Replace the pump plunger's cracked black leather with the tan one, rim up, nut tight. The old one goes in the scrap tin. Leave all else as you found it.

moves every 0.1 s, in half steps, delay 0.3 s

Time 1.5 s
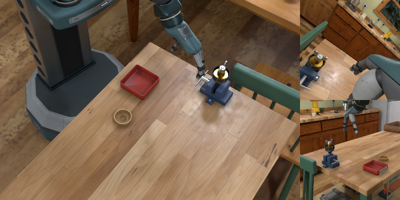C556 R529740452501600501566500425096t515488623i521606624m504606625e448677536

hold
Rm500498500
Ri498500500m500481499
Ri496500500m500456485
Ri495500500m501446462
Rm502460457
Ri498500500m502483470
Rm501496488
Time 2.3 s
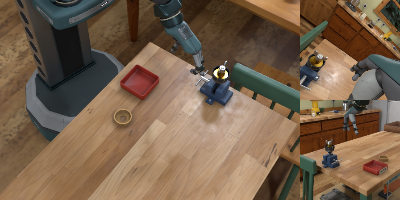C556 R529740452501600501566500425085t515488623i518605624m504571617e448677536

Rm500499494
Rt500501500i500499500m500500495
R515500506500496500500t500512501i500489501
R541498514500492500500t500513501i500487501
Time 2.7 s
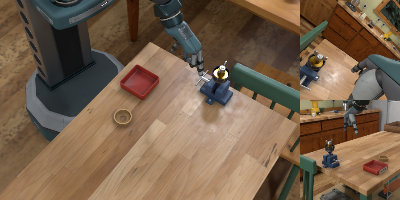C556 R529740452501600501566500425071t515488623i516605624m506544579e448677536

R566496523500488500500t500514501i500485501
R583496531500484500500t500513500i500486500
R581498531500486500500t500513500i500487500
R568498525500488500500t500502500i500499500
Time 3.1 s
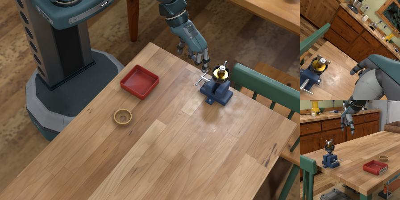C556 R535740454500600501569500428054t515499624i516593625m506544574e450677536

R540498516500492500500t500513499i500489499m500500499
R517500508t500503500i500496500m500500501
Rt500503500m500500501
Rt500508499i500492499m500500499
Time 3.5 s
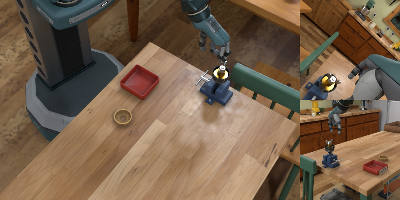C556 R549739459500600501575501434036t515511624i516581625m506544574e458682533

Rt500501500i500501500m500500499
R497510512
R489528525500498500500m500500501
R485542529
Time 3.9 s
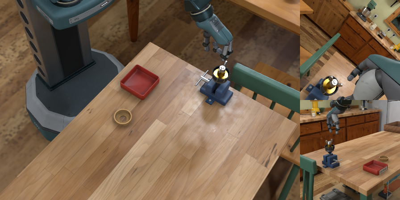C556 R551739460500600500576501435023t515519624i516572625m506544574e459683533

R486548523500498500500
R489544505500500500500
R493536489500502500500
R498522480
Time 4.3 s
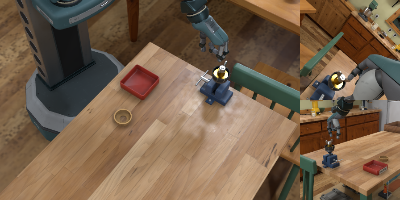C556 R549745464500600500577500436028t515517624i516577625m506543574e457681536

R505510476500502500500
R509500477
R512500477500502500500i499502500
R518502480i499504500
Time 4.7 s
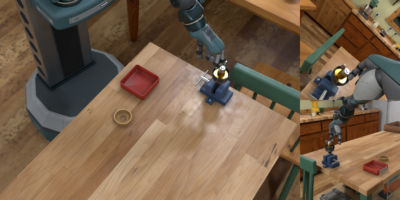C556 R548752463500600500576500435029t515517624i516577625m506544574e457681535

R524502486500500500500
R527500495500498500500i499505501
R526500503500496500500i499505501
R521500508
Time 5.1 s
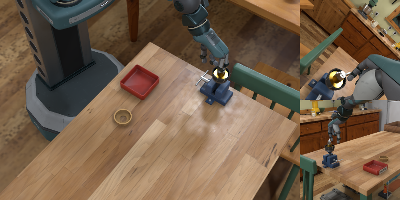C556 R550752459500600500576500435027t515517624i515574625m506544574e460684532

R517500512
R511500509500498500500
hold
Ri501500499
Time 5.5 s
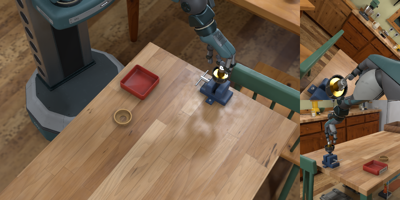C556 R555752459500600500577500436029t515517624i514578626m506544574e464687530

hold
hold
Ri501500500
R507498509500498500500i501499500
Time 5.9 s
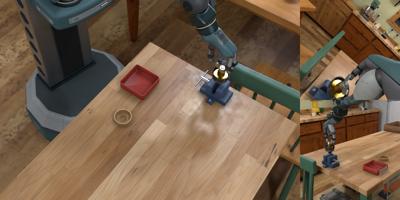C556 R556752460500600500577500437030t515517624i514579625m506544574e464687531

R512498519500496500500
R508498537498494500500
R495498546498494500500
R467498543500498500500i501498500
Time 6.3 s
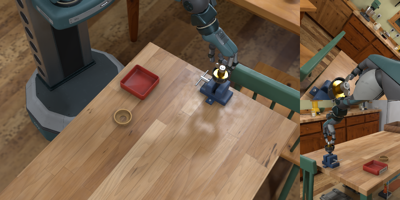C556 R557752460500600500578501437030t515516624i515579625m506544574e464687531

R443500526500504500500i501497501
R441500492500508500500i501495501
R457500455502510502500
R497500435502510502500i500495499
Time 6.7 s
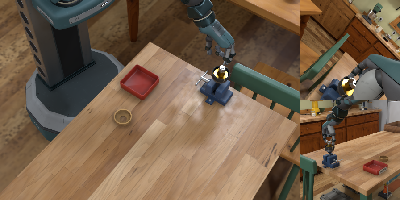C556 R554752469500600500579500439031t515516624i515581625m506544574e461683536

R531500437i499498499
R556500470500498500500
R564502507498492500500i498504500
R543500545498490500500i499505501
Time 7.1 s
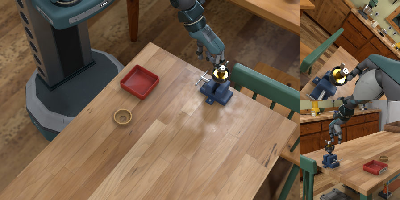C556 R549752461500600500575500434026t515516624i517572625m506544574e458682534

R509500565500490500500i499505501
R468496557500496500500i500503500
R440498532500502500500
R439498491500508500500
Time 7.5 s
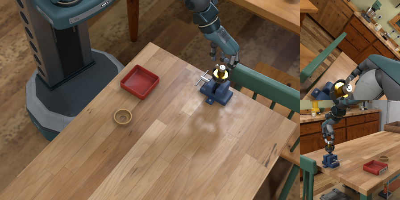C556 R558752463500600500579500438029t515517624i514577626m506544574e465687531

R454498457500512500500i501495500
R493500437i500495500
R529500435i500497500
R556502466500498500500i499500500
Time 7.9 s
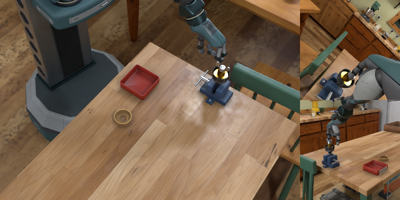C556 R548752467500600500577500437030t515517624i515580625m506544574e457680537

R564502505500494500500i499503500
R543500545500490500500i499504500
R511500566500490500500i500504500
R470498557
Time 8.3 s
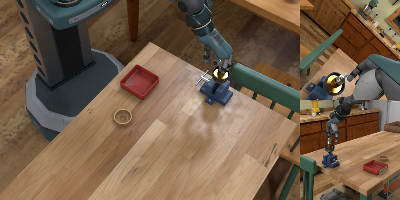C556 R555752458500600500577500436027t515516624i515573625m506544574e462686531

R442496534500502500500
R439498491500508500500
R452498457500512500500i501495500
R491500437502510500500i500495500
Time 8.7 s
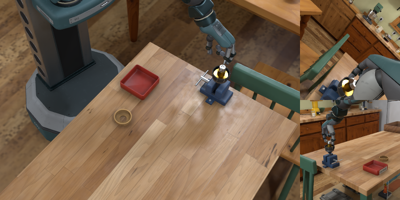C556 R556752468500600500580500440030t515517624i514581625m506544574e461683535

R527500437
R556502466500498500500
R564502503500492500500
R544500543500490500500i499504500
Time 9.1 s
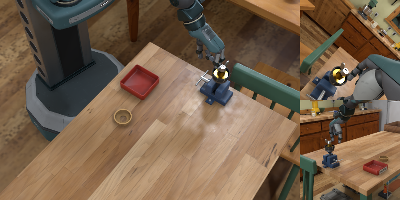C556 R548751461500600500575500434027t515516624i516574625m506544574e457681535

R513500564500490500500i499504500
R472496559
R442498536500502500500
R436498493500508500500i501497500
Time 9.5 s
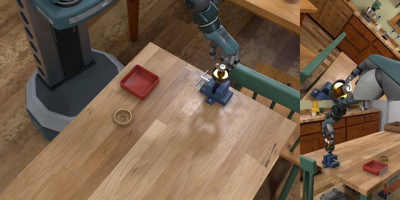C556 R558751461500600500578501438028t515516624i515576625m506544574e465687531

R452498459500510500500i501495500
R491500437500510500500i501495500
R525500436i500497500
R554502466500498500500
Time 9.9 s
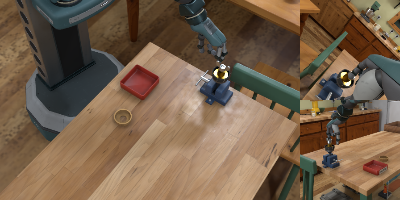C556 R548751467500600500577500437030t515517624i515580625m506544574e457680537

R562502503500492500500i499502500
R541500531500492500500
R514500540500494500500
R496498534500496500500
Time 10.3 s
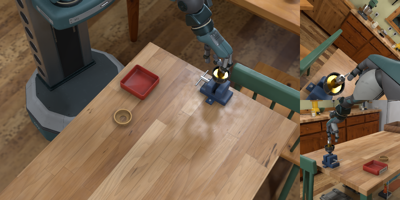C556 R555751458500600500576500436028t515516624i516575625m506544574e462685531

R494500519t500505500i500495500
R502508484500502500500
R509516455500506500500t500505500i500495500
R508514461t500504500i500496500
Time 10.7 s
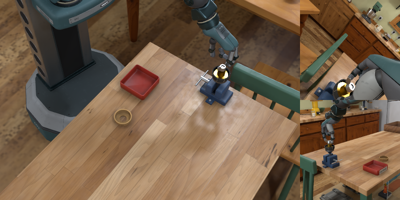C556 R557751465500600500579500439028t515517624i515577625m506544574e463685533

R504506484i500496500
Rt501512497i502487497m500500497
Rt500504499i500496499m500500499
Rt499502501i499498501m500500501
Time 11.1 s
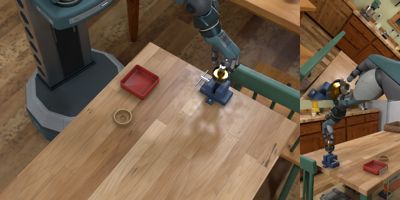C556 R559753459500600501578501437020t515522624i515571625m506544574e466689530

Ri499501502
Rt500502501i500498501m500500501
Rt500505500i500494500
Rt500506500i500494500
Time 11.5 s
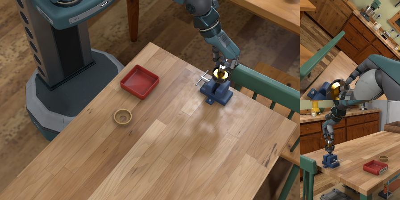C556 R559753459500600500578500437012t515528624i515565625m506543574e466689529

Rt500506500i501494500
Rt500503499i501496499
Rt501507497i502492497m500500498
Rt501511496i502488495m500500497
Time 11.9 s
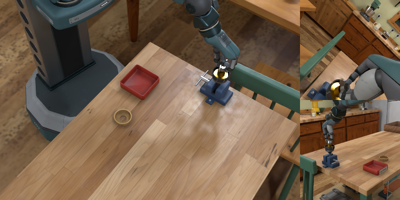C556 R559753459500600500578500437007t515531625i515562626m506543574e466689529

Ri501489496m500500497
Rm500500497
Rm500500497
Rm500500497
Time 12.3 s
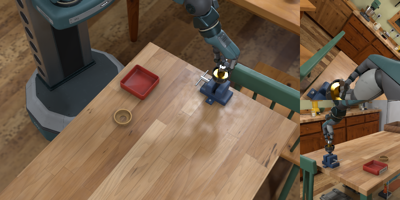C556 R559753459500600500578500437005t515531624i516560625m506544572e466689529

hold
Rm500500497
R498498500
R500488500m500500497
R496476498
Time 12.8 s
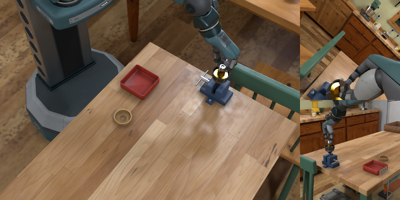C556 R559753459500600500578500437005t515532624i516560625m506544568e466689529

R477466488500504500500m500500497
R455466473500508500500
R434484459500512500500
R425508452500514500500m500501499
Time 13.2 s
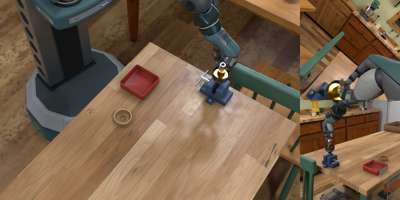C556 R558750458500600500577500437005t515532624i516560625m507544565e466689530

R428542456500514500500
R442568464500512500500
R457586473500508500500
R466594478500506500500
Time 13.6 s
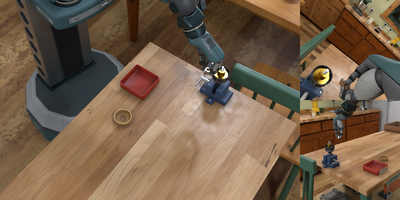C556 R546748451500600500572500431005t515532624i516560625m507544563e459685529

R470596481500506500500
R474596483
R481584488500504500500
R489568493
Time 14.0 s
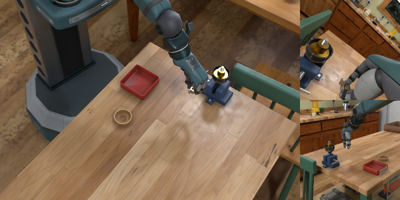C556 R536765445500600500567500426006t515532624i516560625m507545563e457685526

R494550497
R498532500
R500516500
hold
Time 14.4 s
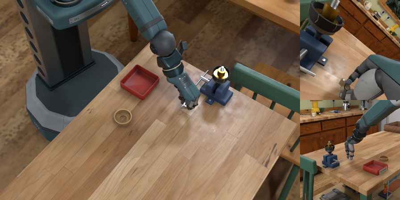C556 R532784443500600500565500424006t515532624i516560625m507545563e459690522

hold
R500500500
hold
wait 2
Rt501506498i501494498
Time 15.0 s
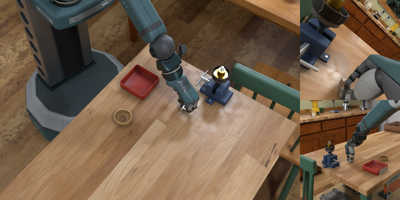C556 R532787443500600500565500424006t515531624i516560625m507545563e460691520

Rt500501500i500499500
Rt500498500i500502500
Rt500497500i500504500
Rt500497500i500504500
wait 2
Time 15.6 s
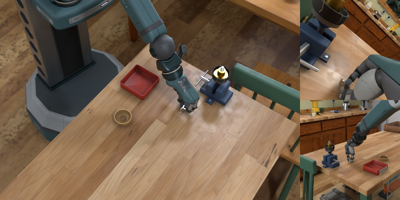C556 R532787443500600500565500424009t515529625i516561625m507545563e460691520

Rt500500499i499502500
R500490500t500497500i499506500m500499503
R502466504502504496500i499507500m500499504
R505448509505512492500i500504500m500498507
R510448515509520487500i500501500m500499507
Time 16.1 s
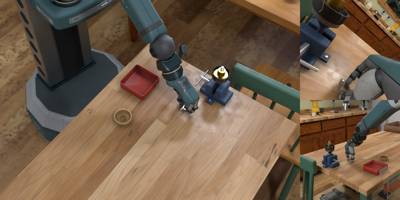C556 R532787443500600500565500424013t515527624i515565625m507545563e460691520

R516456522512524483500m500500506
R518460524512526481500i500499500
R516460524512526479500
R516458524512526479500m499501502
